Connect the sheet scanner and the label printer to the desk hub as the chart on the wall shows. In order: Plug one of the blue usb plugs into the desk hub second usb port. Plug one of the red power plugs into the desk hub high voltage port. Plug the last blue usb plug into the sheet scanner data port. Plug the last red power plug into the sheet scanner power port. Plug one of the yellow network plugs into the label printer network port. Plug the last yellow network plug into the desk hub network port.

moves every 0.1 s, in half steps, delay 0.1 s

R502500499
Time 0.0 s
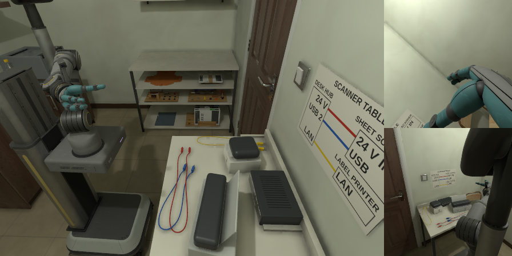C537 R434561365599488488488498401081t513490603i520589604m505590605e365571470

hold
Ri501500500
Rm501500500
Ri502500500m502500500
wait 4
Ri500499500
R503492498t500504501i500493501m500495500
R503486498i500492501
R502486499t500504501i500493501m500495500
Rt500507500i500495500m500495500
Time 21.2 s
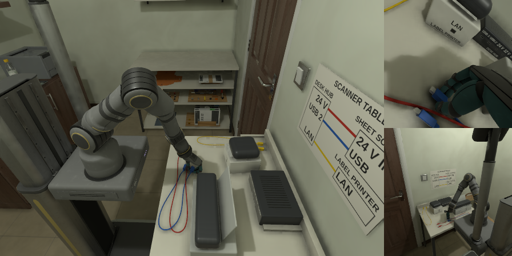C537 R496678407486598513594517471017t512524605i520553605m505553604e465560369

R498504504m500497501
R498504501500500496500m500496501
Rt501506499i500499500m500501500
Rt501515496i500495499m500498499
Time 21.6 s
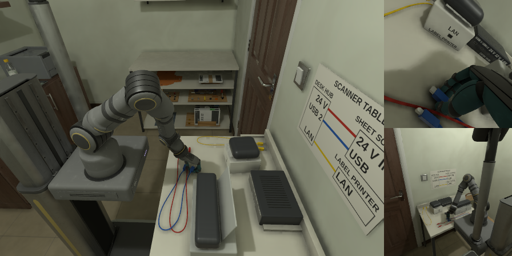C537 R496679407494599511595509471016t513524605i520553605m505551605e467562369

Rt502521493i499491497m500495497
R500502500t502521493i499490497m500492497
R500494500
R500486500t501519493m499491497
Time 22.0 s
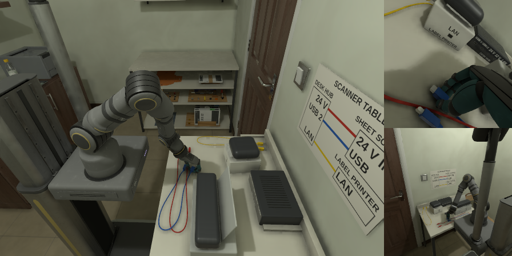C537 R496679407493599511595510471012t513527604i520553605m506551605e466561370

R500470500m499491496
R502458499e467464497
R502452499
R501458497
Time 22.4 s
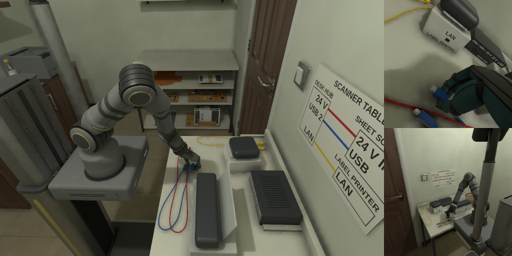C537 R496672408493599511595510471012t513527604i520552605m505551605e462556369

R499472498
hold
hold
R502500499
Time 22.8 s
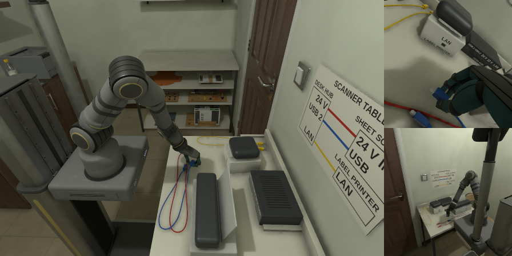C537 R496669407493599511595510471012t513527604i520552605m505551605e458553370

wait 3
R511488495499506498500
R524478490500510496500
R545470481497518492500
R558468473495526489500
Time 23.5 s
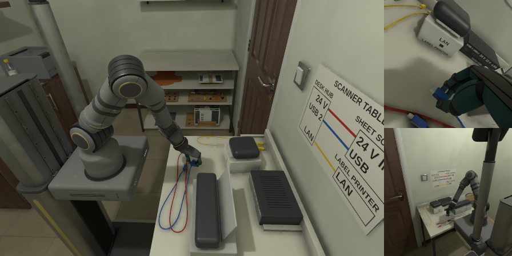C537 R498667407495599511594508467012t513527604i520552605m505551605e457551371

R576466467495534484500
R589466461496540482500
R598468460497542480500
R599470459498544482500e526524496
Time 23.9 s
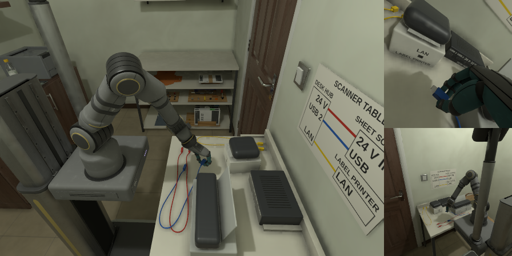C537 R512661401506599508586499448012t513527604i520552605m505551605e458552372

R599474462500544481500
R596480461500544481500
R593490463503544482500
R588498464503544482500
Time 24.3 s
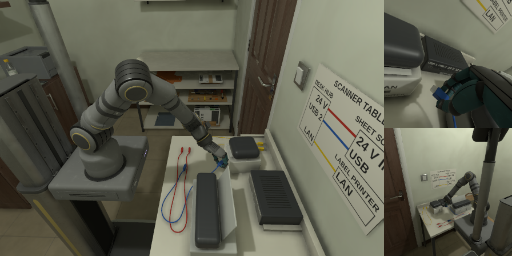C537 R530657394518598505568491427012t513527604i520552605m505551605e463558371

R577508461504544483500
R563514461504544483500
R541524456507544484500
R523528455507542484500
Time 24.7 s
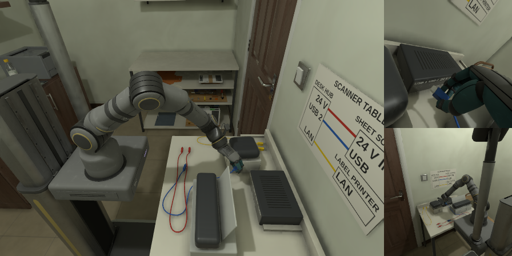C537 R543658387528596501545487412012t512527604i520552605m505551605e470566373

R509534454506536487500
R502534461505530490500
R500536469504522491500
R499532479503516493500
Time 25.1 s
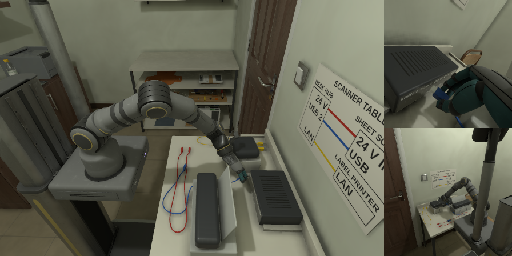C537 R545664379535593497524488404012t512527604i520552605m505551605e473572372

R501522490
hold
hold
hold
